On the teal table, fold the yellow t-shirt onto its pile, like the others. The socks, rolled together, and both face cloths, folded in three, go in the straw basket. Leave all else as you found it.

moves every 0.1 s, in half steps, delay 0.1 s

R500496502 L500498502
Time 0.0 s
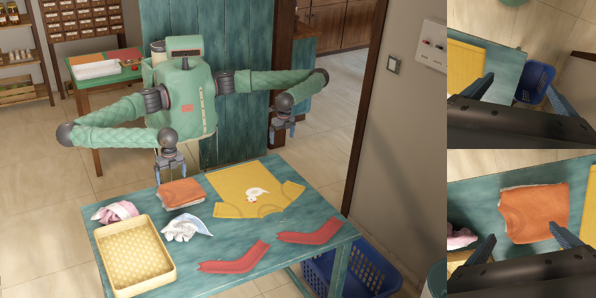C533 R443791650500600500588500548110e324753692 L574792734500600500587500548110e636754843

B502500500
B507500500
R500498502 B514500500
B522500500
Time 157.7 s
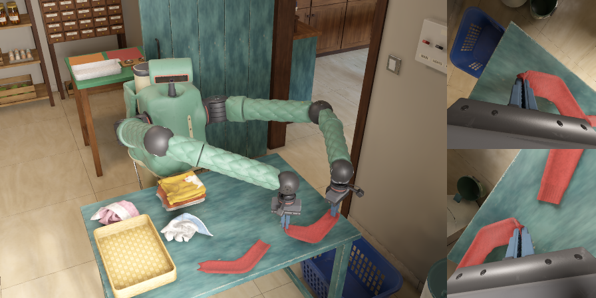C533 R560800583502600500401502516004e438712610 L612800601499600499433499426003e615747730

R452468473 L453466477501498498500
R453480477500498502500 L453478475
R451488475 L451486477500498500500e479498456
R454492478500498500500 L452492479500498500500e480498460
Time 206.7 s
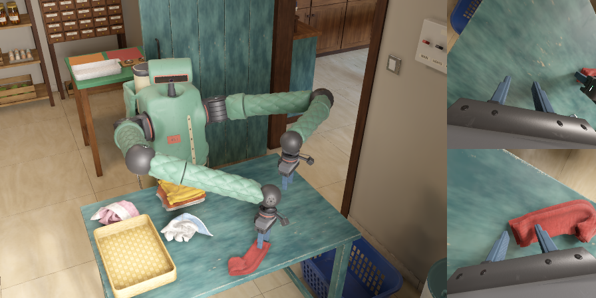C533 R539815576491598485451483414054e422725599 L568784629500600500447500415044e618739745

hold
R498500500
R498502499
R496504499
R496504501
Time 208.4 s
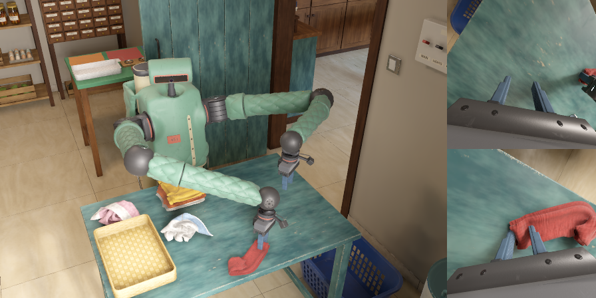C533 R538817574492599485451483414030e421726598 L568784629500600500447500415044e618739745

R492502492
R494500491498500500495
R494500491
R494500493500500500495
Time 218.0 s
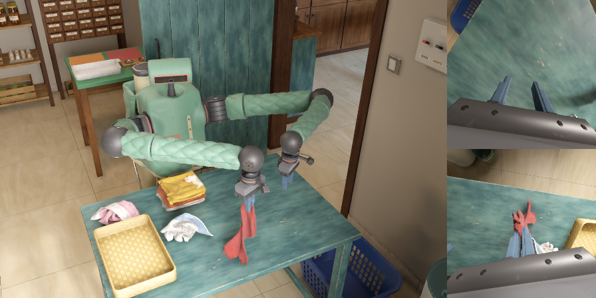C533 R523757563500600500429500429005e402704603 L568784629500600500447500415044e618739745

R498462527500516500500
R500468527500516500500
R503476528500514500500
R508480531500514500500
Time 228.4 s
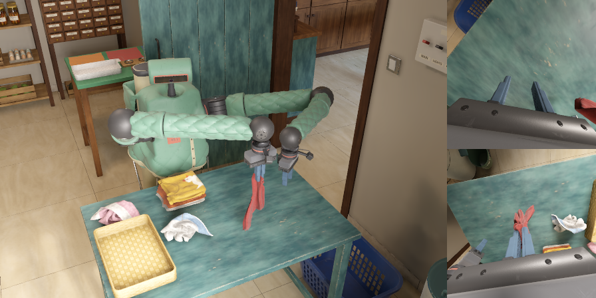C533 R534746589500600500412500453005e408694610 L568784637500600500453500412044e620739752

R513502544 L502490567500484500500
R513504546500498500500 L503490569500484500500
R515506546 L504492567502486500500
R516506541500498498500 L505492561502486500500
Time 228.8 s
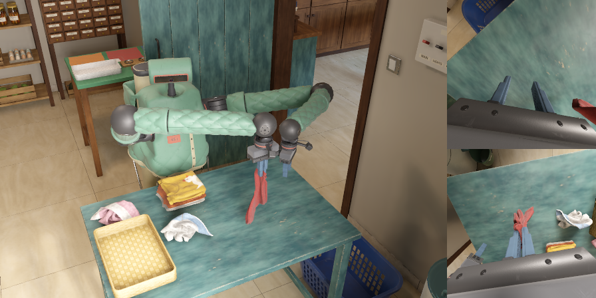C533 R537747599500600500413500451005e410692612 L569782651500600499463499407044e623740765

R518508539 L502492559500486500500
R517510535500496500500 L501492555500488500500
R519510535 L502492551500490500500e502506543
R518514533502496500500 L503492545502490501500
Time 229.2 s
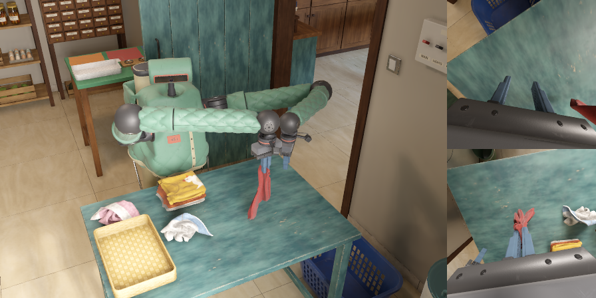C533 R542749608500600500414500449005e415691614 L571781665500600499473500404044e624743780

R518518531502494500500 L501492539502492500500
R519522526500494500500 L499494531500492500500
R516522523500494500500 L499496523
R511522518 L499496515500496500500
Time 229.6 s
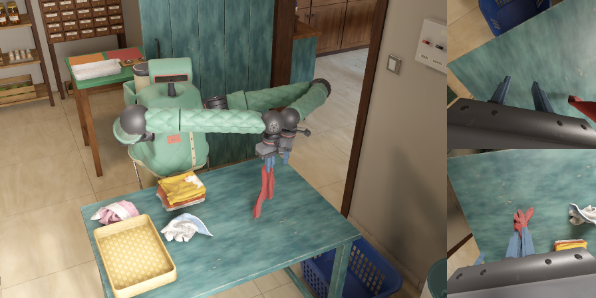C533 R546754614500600500416500446005e420693614 L571780673500600500479500402044e624744786

R504520509500498498500 L498496509
R499518494
R494516485
R494514475
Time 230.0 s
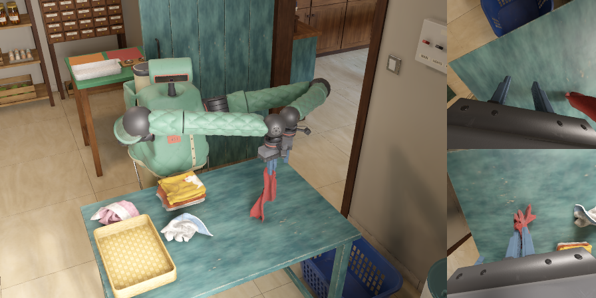C533 R548759614500600500417500445005e420695613 L572780674500600500480500402044e624744787

R494514468
R493514463e512520491
R490514461
R489514462
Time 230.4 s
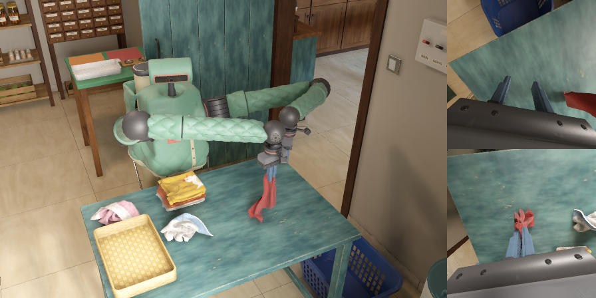C533 R547762608500600500417500445005e420697611 L572780674500600500480500402044e624744787

R487516462
R485518465
R483520465498502500500
R481520465499502502500
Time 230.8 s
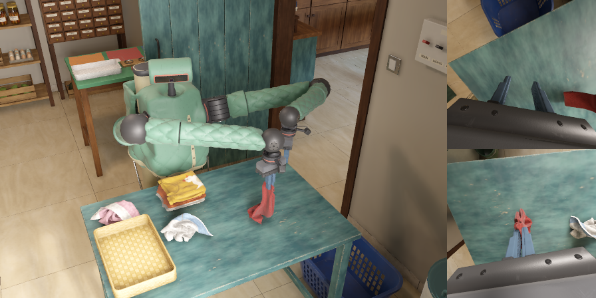C533 R545766600500600500417500445005e418700609 L572780674500600500480500402044e624744787

R479520464499502502500
R478522462499502502500
R476524463497504503500
R474524461497504505500
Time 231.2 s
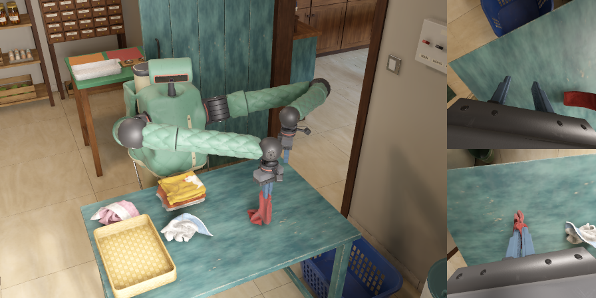C533 R542771593499600499416498446005e416703607 L572780674500600500480500402044e624744787

R473524464497504505500
R469524466
R468524469497504503500
R466524471497504505500e502514493
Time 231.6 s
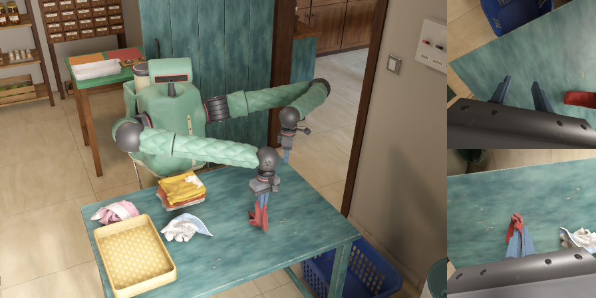C533 R537777585496600498415495448005e413706604 L572780674500600500480500402044e624744787

R467526473497502505500
R465526474495502505500
R462526472496502507500
R460526473496502507500
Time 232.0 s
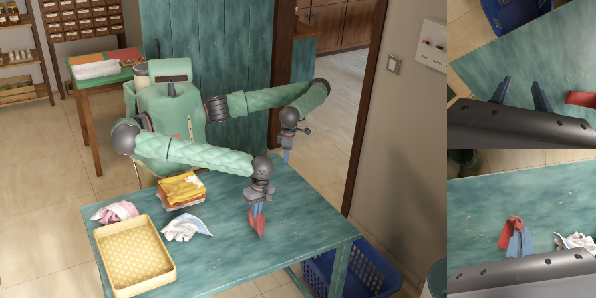C533 R530783579492600495414491450005e410707603 L572780674500600500480500402044e624744787

R460528473496502507500
R459528475496502507500
R459528475496502507500
R459526475496502509500
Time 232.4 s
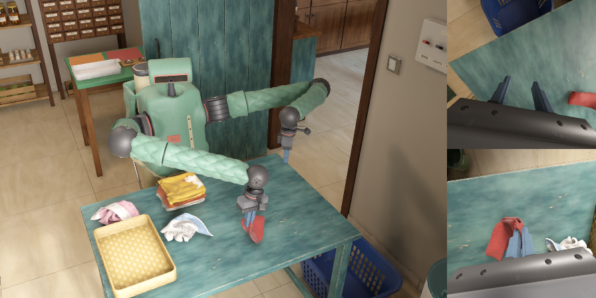C533 R522789573487599493414485452005e407709602 L572780674500600500480500402044e624744787

R459528477496502509500
R462526478494500508500e505510497
R460524481494500508500
R461520483496500509500
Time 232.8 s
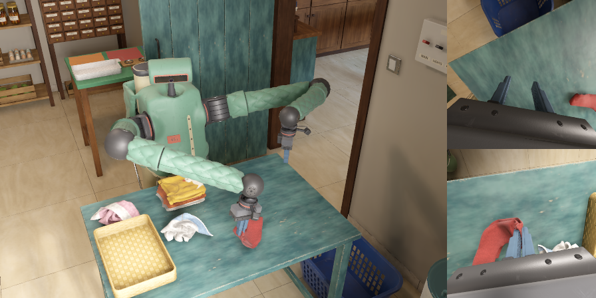C533 R514795568481598489414478453005e404710601 L572780674500600500480500402044e624744787

R463522482496500509500
R465522482496500509500
R465522484496500507500
R463520484494500508500
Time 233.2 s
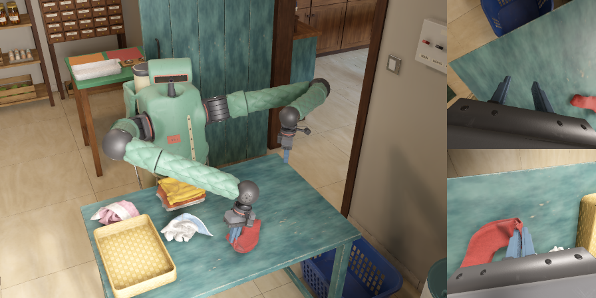C533 R506801563474596486416470454005e402711600 L572780674500600500480500402044e624744787

R465520484494500510500
R468518485496500509500
R472516486496500507500e505526488
R474514488496500507500e500536484
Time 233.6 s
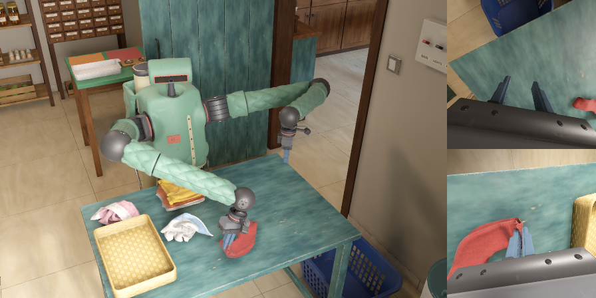C533 R500806560468593483418464455005e400712599 L572780674500600500480500402044e624744787

R477512489496500507500e501536485
R480508493
R484506496497500505500
R489502497
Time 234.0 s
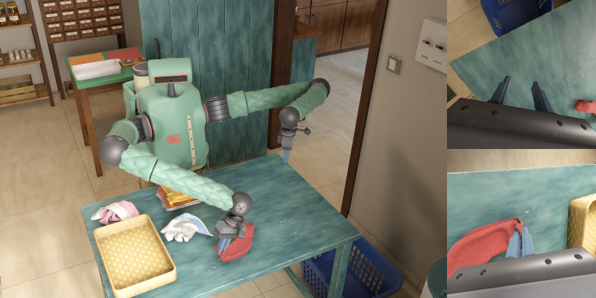C533 R496809557464591481420459456005e398716597 L572780674500600500480500402044e624744787

R491502498
hold
hold
hold
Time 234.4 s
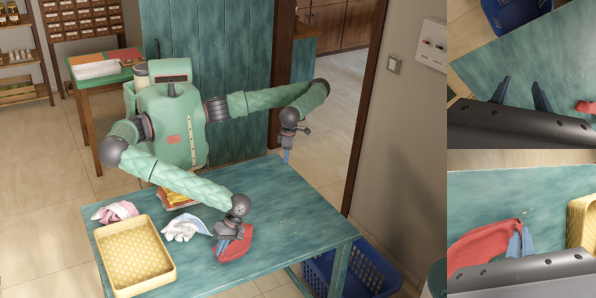C533 R494809557463591480420458457005e398716597 L572780674500600500480500402044e624744787

hold
R495496497
R494494493501500496500
R490492486504500493500
R487490482506498490500
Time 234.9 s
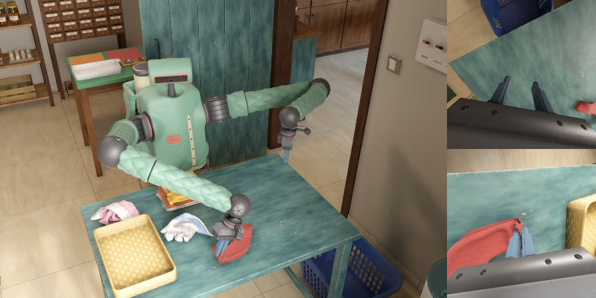C533 R494809555465592481419461456005e396716597 L572780674500600500480500402044e624744787

R485490481505498488500
R487490481505498488500
R485490479505498488500
R487492479506498490500
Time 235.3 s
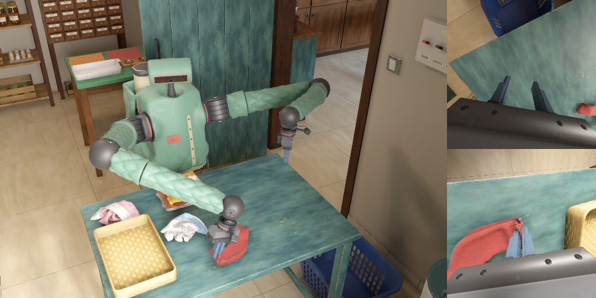C533 R492807551472595484418468454005e391718596 L572780674500600500480500402044e624744787

R485494479506496490500
R485496479504496491500
R485498479502498493500
R485498479502498493500
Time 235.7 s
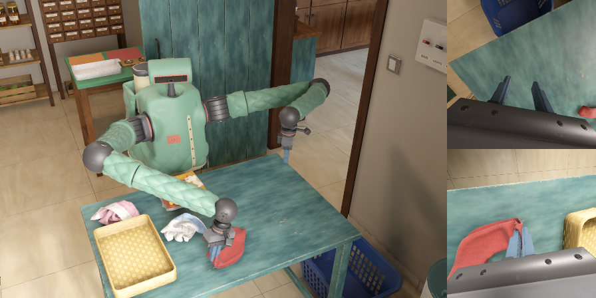C533 R489807547479597487417475451005e385720595 L572780674500600500480500402044e624744787

R485500479505496495500
R483502480503496495500
R483504480503498495500
R483502481503498495500
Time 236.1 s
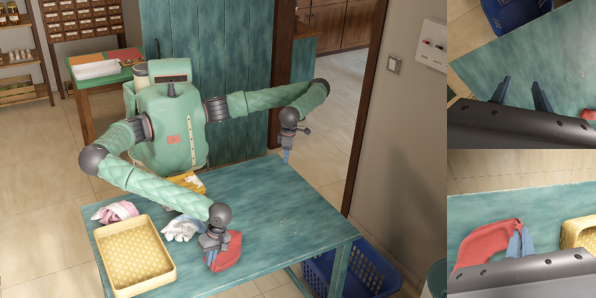C533 R486808542482598489417479448005e381723594 L572780674500600500480500402044e624744787

R483504481503496495500
R486504485
R489504488500498498500
R492502492
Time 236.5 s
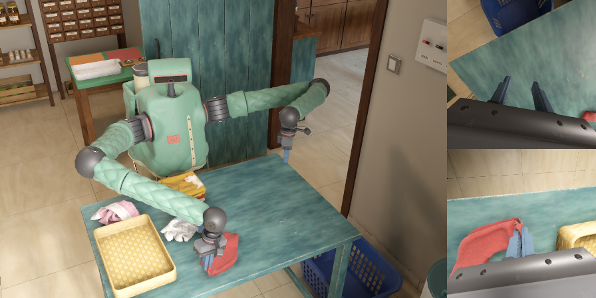C533 R484809539485598490418482446005e378725593 L572780674500600500480500402044e624744788

hold
R496498499
hold
hold
R499496502499500502500
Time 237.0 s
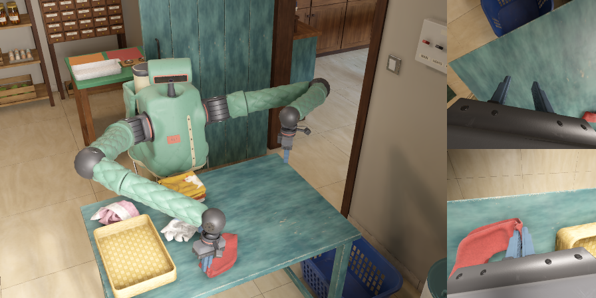C533 R483809538485598490418482446005e377726593 L572780674500600500480500402044e624744788

R500494502496500507500e533494500
R503494503493500512500
R505492505490500517500
R506492507486500520500
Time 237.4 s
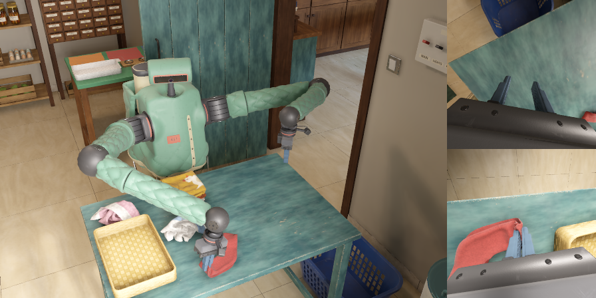C533 R484809538479597486419475447005e380723594 L572780674500600500480500402044e624744788

R506492507485500522500
R506494509485500524500e562506499
R508496506485500524500e556522494
R508498508483500525500e561518497
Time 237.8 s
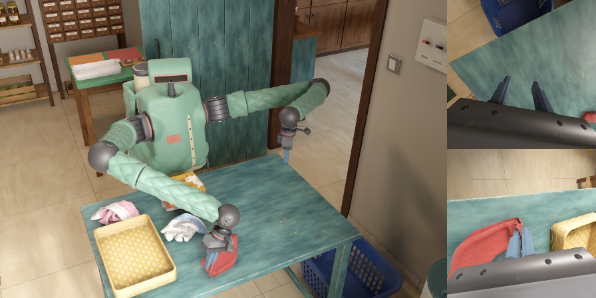C533 R485808539464590477425457450005e390720595 L572780674500600500480500402044e624744787

R508500508483500523500
R511500510485498522500
R511500510485498524500
R508502508485500522500
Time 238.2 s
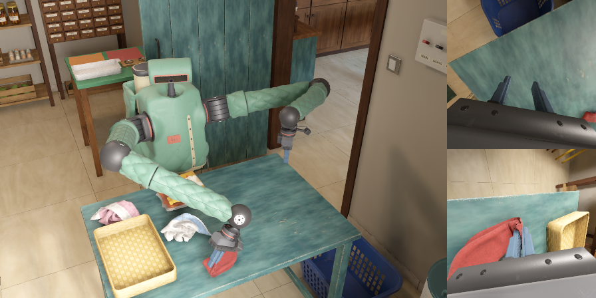C533 R488809541448578466435438456005e403720596 L572780674500600500480500402044e624744787

R508504508486500520500
R508506506490500517500
R506504507489500515500
R503506505491500513500
